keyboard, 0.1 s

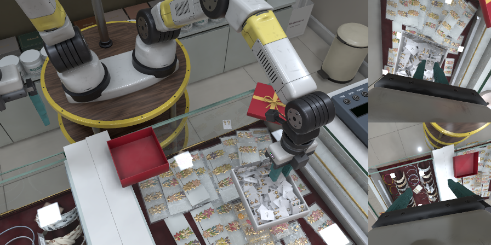R -352 572 422, 0 100 0, 91 0 42, 110. L 258 796 438, 0 100 1, 91 0 41, 26. Camera 861, 0 79 61, 100 0 0

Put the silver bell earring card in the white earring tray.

L> f6 x1
